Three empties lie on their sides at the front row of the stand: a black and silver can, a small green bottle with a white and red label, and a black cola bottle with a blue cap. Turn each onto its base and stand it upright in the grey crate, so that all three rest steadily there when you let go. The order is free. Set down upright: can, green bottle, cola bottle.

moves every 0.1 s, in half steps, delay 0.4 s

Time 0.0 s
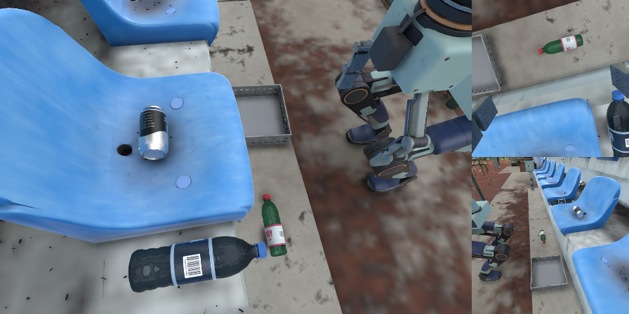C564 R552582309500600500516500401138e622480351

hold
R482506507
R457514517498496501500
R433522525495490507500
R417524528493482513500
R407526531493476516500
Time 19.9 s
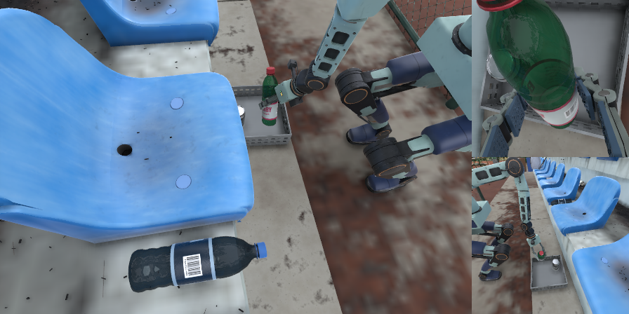C564 R538691411465585539586512549059e564548359

R494570551525498506500
R497570528518498503500
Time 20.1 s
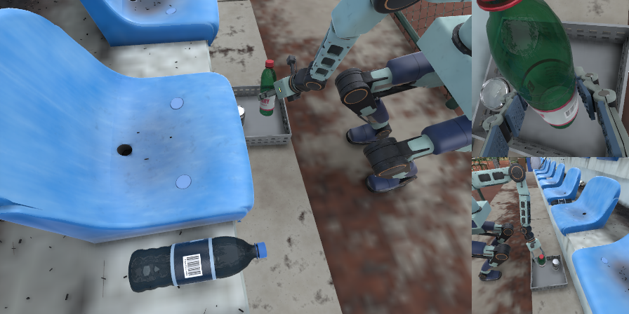C564 R536693423462578549585508552059e564561354

R500560513510500502500
R501548502504500502500
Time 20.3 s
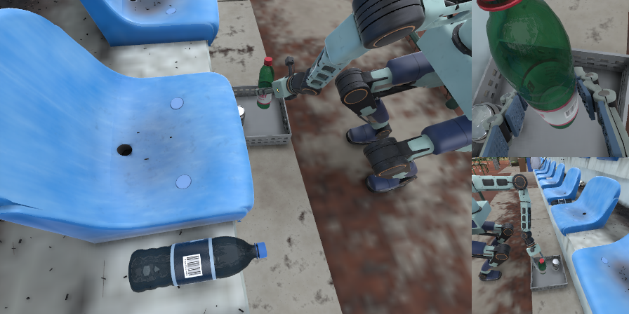C564 R535701434459568560584503554059e566575351

R502538499503500500500
R502526499
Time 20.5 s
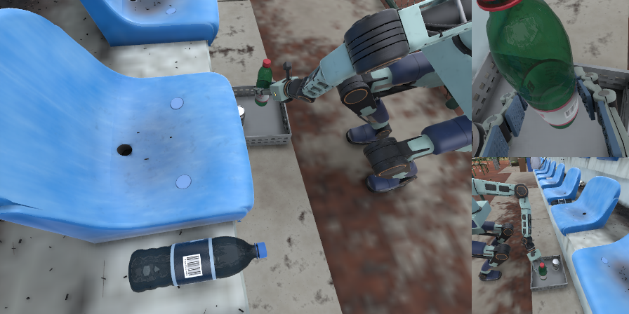C564 R534707437458564564584501554059e570588349

R500518500
R500516497
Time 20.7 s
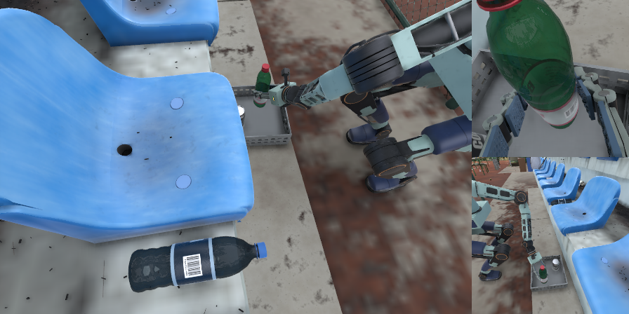C564 R534712438457562566584500554059e573594348

hold
hold
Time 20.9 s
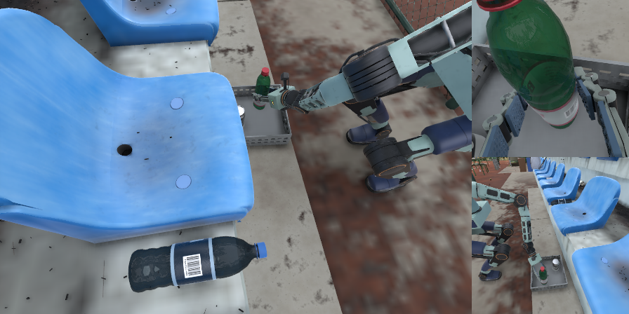C564 R534716438457561567584500554059e574597348

R502510496497500500533
hold
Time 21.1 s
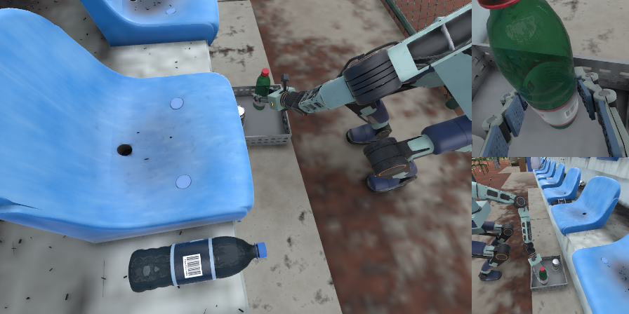C564 R534716438457561567584500554059e575598348

hold
hold
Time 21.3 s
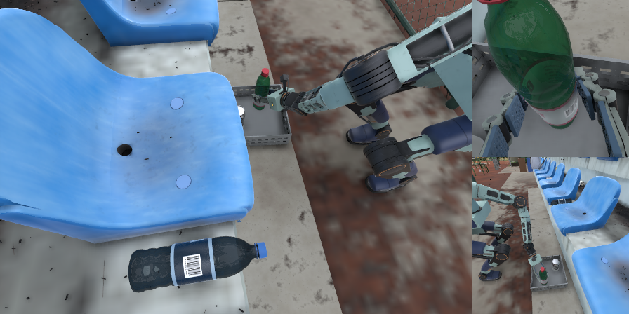C564 R534717438457561567584500554059e575598348

hold
hold
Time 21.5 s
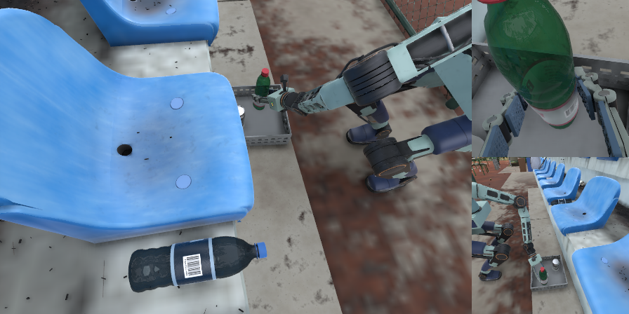C564 R534718438457561567584500554066e575599348

R503494495
R509480485500498500500
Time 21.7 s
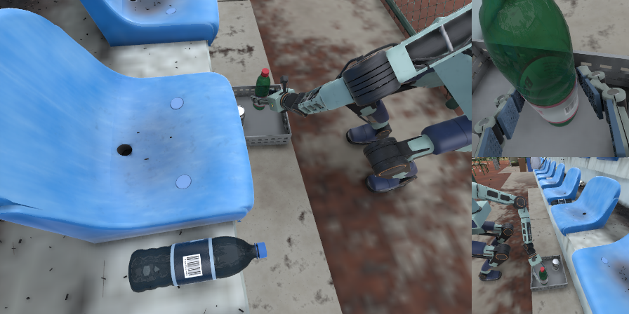C564 R534718438457561566584500554084e575599349

R514462466e492456471
R517444445497496497500
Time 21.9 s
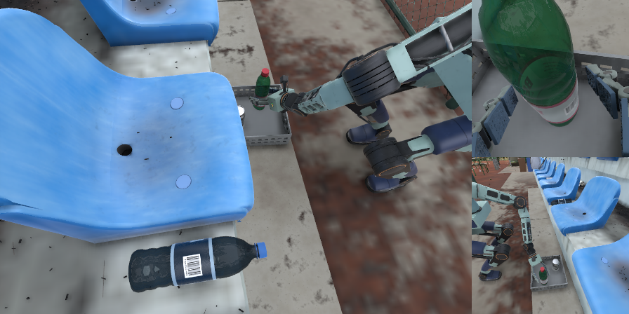C564 R534718438457561566584500554092e575599349

R515434429495494494500
R510428420492490493500
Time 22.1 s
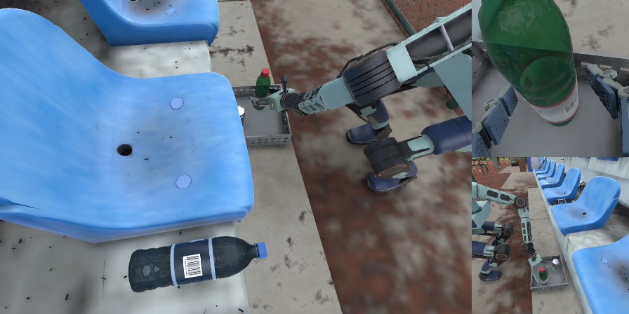C564 R535717437457561566584500554092e574597347

R509430416491486492500e497396464
R505432414488484489500e498390476
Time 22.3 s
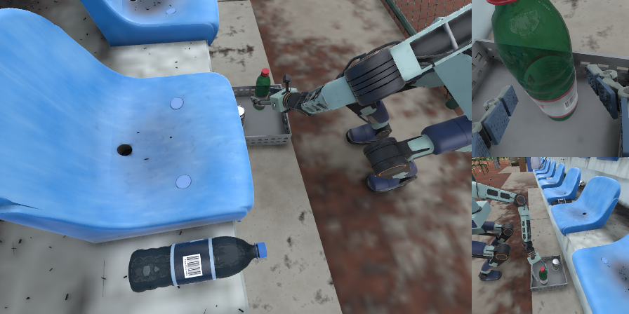C564 R537712432456562565583500555092e573589343

R501432412487482490500
R501432412487480490500
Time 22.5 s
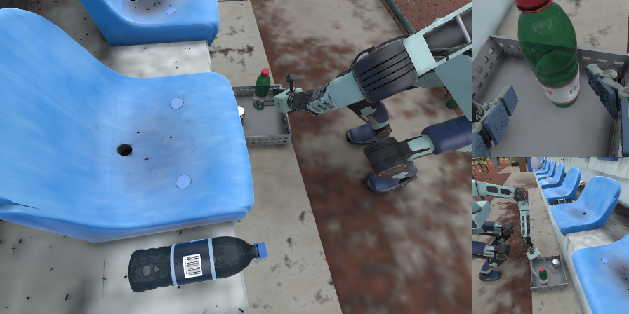C564 R538704424456565562582500558092e573579337

R500434410487480490500e515392490
R497432410488480492500e522394492
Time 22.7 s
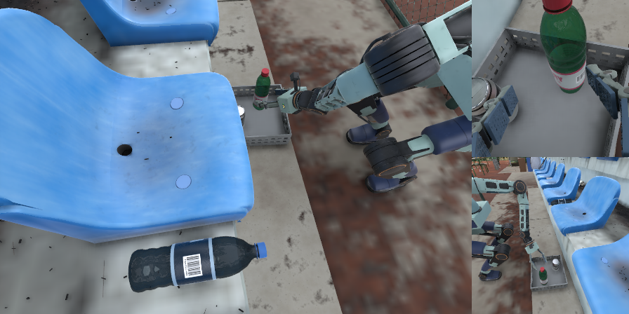C564 R539694412454570555577499564092e573567334

R497434410489480493500e529400492
R499434409489478493500e535404492
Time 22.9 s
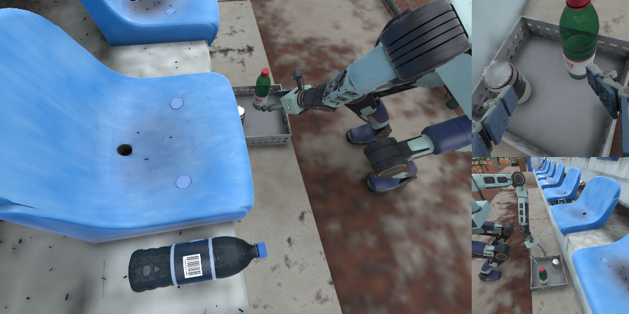C564 R540687402453574548572500570092e574555332

R498434412491478495500e542410492
R497434410492480496500e546414494
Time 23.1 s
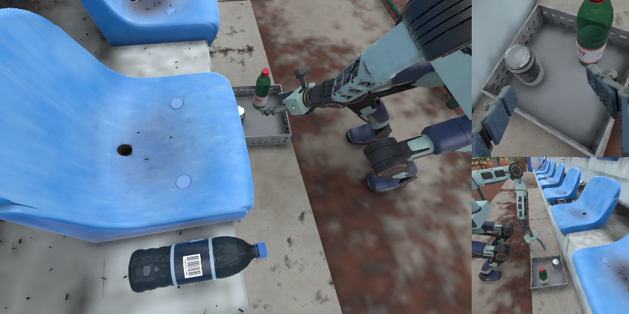C564 R540681395452577543568501573092e576543331

R494436410492480496505e552420494
R492434407493478498500e556426493
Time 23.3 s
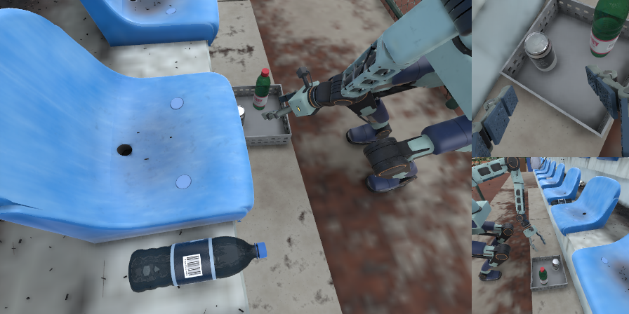C564 R539674385451580536562502579092e580533330

R490436408496478498506e558434492
R489438409496480498500
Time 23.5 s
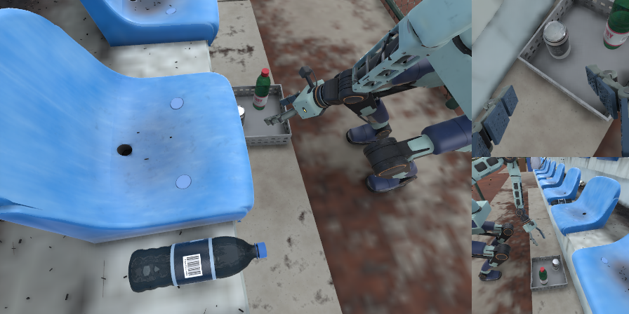C564 R539666375450582529555504583092e585523329

R485442407497480500503
R481442405498478501500e568464476
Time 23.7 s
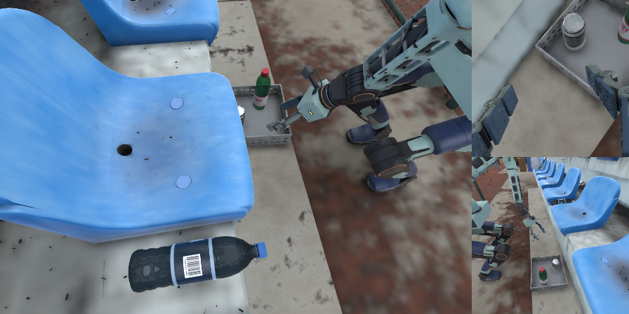C564 R539659365449583523548506587097e592515329

R479442407498478501504e564472477
R478444405498478501500e558478479
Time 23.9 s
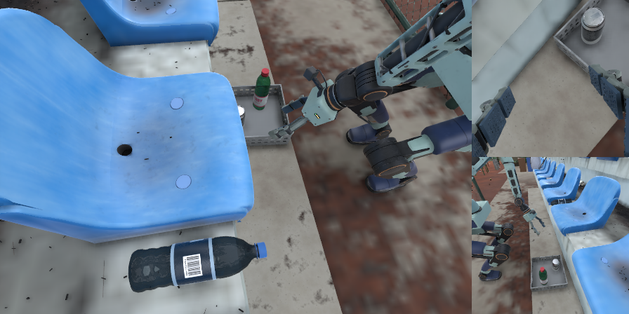C564 R538652354448584517541507591100e599508327

R472448404500480503503
R468450405501480504500
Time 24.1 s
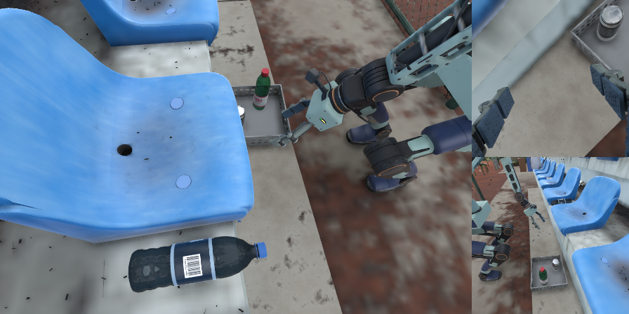C564 R535644342447584511532508595103e606504325

R466452407503478503503
R462454408504478505500
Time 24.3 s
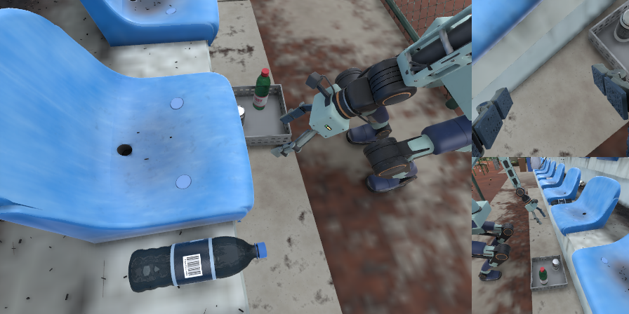C564 R533639334446584507525508596108e613501322

R455458405504478505503
R452464408504478505500
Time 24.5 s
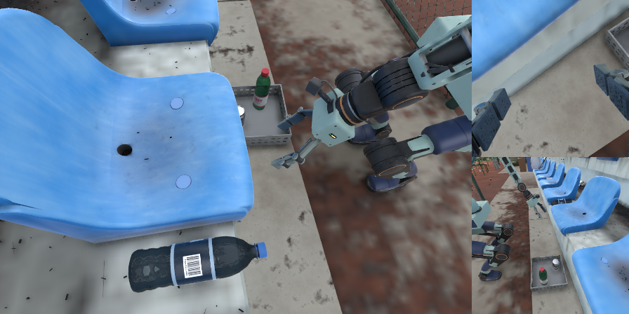C564 R530633323445583503518508598111e618501320

R447464409504480505500
R446466407505480506500
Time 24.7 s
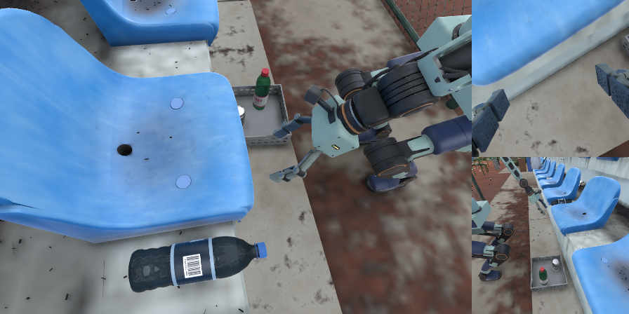C564 R526628313444583500509507599114e620501318

R445470409504484505500
R443472410503488503500
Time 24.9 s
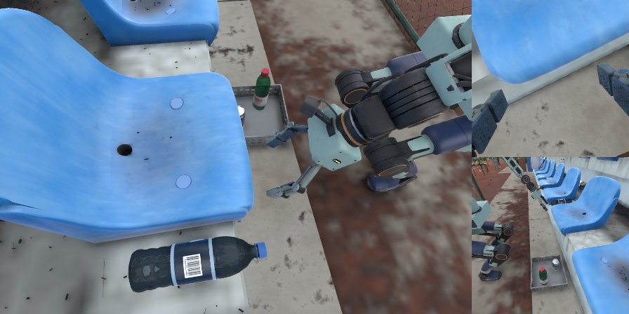C564 R521623302443582497501505600117e620503317

R443474410503490503500
R442478408
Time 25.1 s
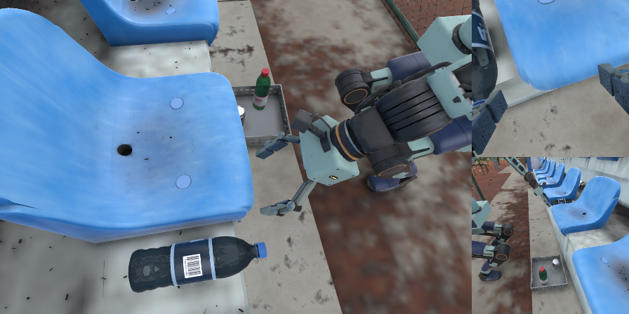C564 R515619292442581494493503600117e619506315

R446490423
R454508442
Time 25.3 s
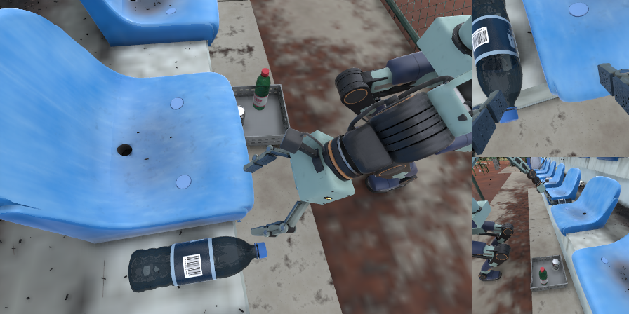C564 R509616282441580492488501599117e616510313

R468514467
R487508487
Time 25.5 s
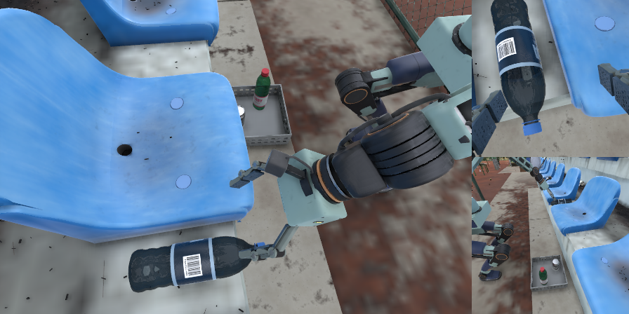C564 R503613272441580492485499599117e613516310

R497500497
R500498500498498501500
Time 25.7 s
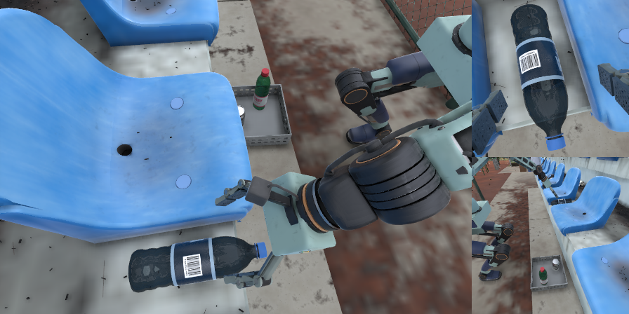C564 R497613264441580492485499599117e608523309

R500500500
hold
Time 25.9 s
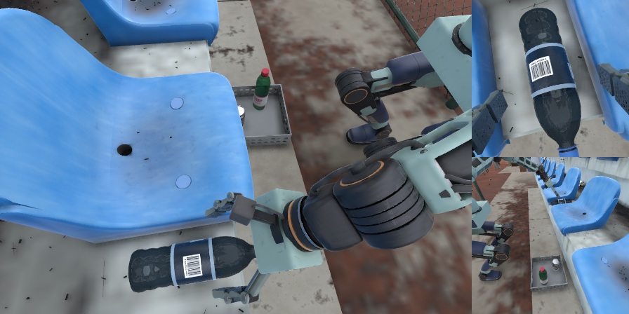C564 R494615261441580492485499599117e606526308

R497516497
R489542493
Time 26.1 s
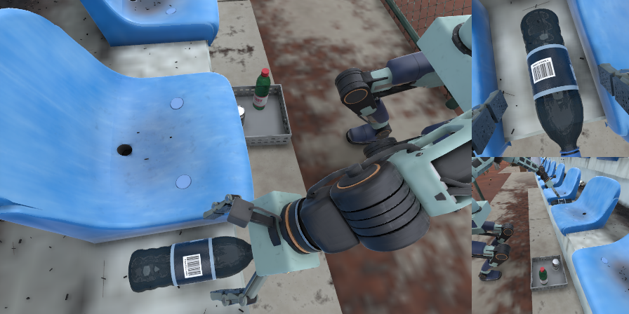C564 R494615261440580491485500599117e606526309

R481562492498500501487
R473568491500500503500
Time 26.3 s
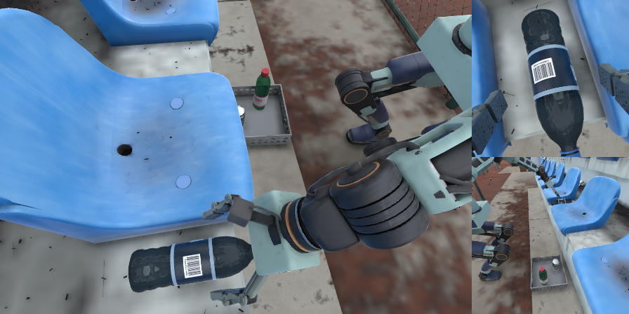C564 R494614261440580491484500599117e606525309

R468562489500500503486e475570494
R471552493e474562500
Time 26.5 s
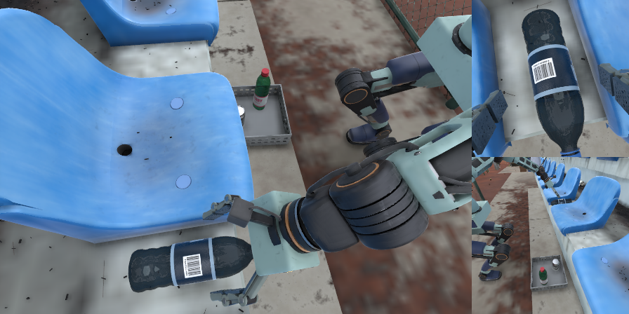C564 R494617261440580491484500599117e605529308

R476534496e477544506
R482522497e483530508
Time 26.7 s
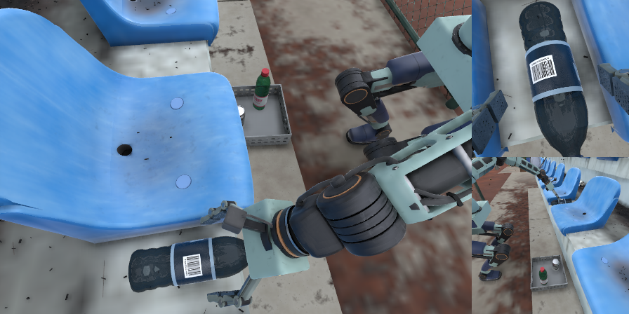C564 R491624260440579490484500599110e602536307

R489514499498498501485e491518502
R495506504
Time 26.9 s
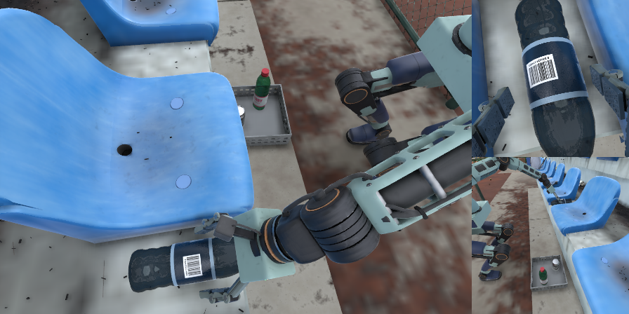C564 R488631259439579491484500599100e599543307

R498500507500500500500
hold
